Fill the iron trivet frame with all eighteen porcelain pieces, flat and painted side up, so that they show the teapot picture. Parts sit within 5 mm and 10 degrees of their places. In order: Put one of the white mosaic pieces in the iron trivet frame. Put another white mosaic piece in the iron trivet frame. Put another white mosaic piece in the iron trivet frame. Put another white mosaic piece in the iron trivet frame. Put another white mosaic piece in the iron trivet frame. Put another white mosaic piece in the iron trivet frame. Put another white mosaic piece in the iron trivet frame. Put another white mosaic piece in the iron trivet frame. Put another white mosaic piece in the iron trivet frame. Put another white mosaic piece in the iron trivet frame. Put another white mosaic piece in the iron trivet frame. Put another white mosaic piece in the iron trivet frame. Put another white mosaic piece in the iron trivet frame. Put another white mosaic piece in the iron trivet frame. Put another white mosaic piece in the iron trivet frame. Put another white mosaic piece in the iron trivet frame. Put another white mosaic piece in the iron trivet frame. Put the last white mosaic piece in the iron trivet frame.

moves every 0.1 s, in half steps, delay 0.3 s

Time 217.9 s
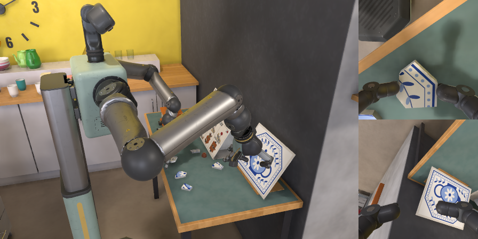C526 R561636450537588530424510565041t500470630i523600632m500528631r477602629e475588389 L486715580500600499543501590042t500530629i523396628m500471631r477398630e458612641

L537476609505580497500
L538484607504582499500
L538490607506582502500
L537496609506580502500
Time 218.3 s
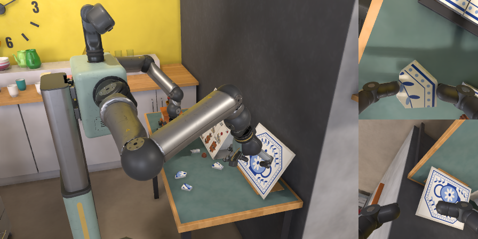C526 R561636450537588530424510565041t500470630i523600632m500528631r477602629e475588389 L494707602501600502584498554042t500530629i523396628m500471631r477398630e453601649

L538504607506580500500
L537508604506580500500e504480499
L533514595506572502500e512488493
L530516584506562502500e508512494
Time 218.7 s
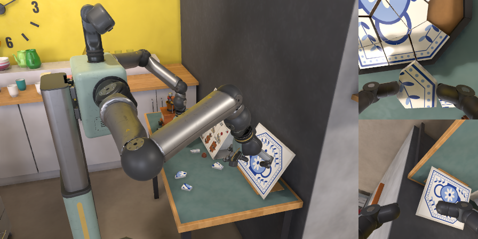C526 R561636450537588530424510565041t500470630i523600632m500528631r477602629e475588389 L503706625502600504600498496042t500530629i523396628m500471631r477398630e449594653

L518518553504542501500
L508516531504524499500
L501510513
hold
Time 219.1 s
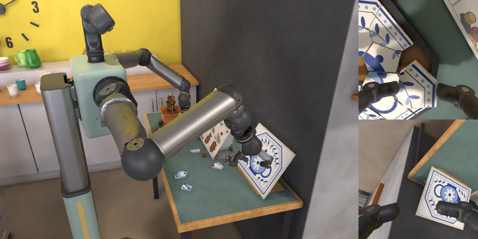C526 R561636450537588530424510565041t500470630i523600632m500528631r477602629e475588389 L510709645503600507586501449042t500530629i523396628m500471631r477398629e450592653

L498500499500502500500
hold
hold
L496502501501498498500
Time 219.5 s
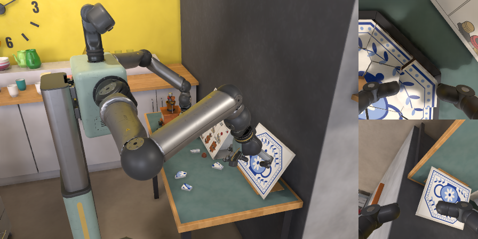C526 R561636450537588530424510565041t500470630i523600632m500528631r477602629e475588389 L511711647504600509582502443042t500530629i523396628m500471631r477398629e450594653

L496506499503498497500
L498508499503498497500
L498508499
hold
